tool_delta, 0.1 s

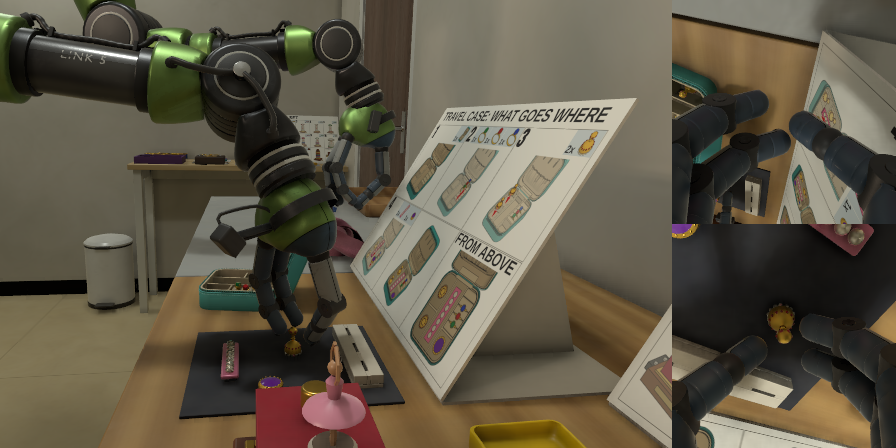R -32 205 500, 4 98 17, -73 -9 68, 20, tips 0 -19 146, 12 18 147, -12 18 146. L 29 118 797, -18 96 -23, 95 23 19, 5, tips 0 12 145, 12 -18 147, -12 -2 143. Base. Camera 1040, 1 20 98, 100 -3 0

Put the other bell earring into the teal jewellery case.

R500500500500500500499t500502500i500499500m500501500 L500500500t500500500i500500500m500500500 B500500500
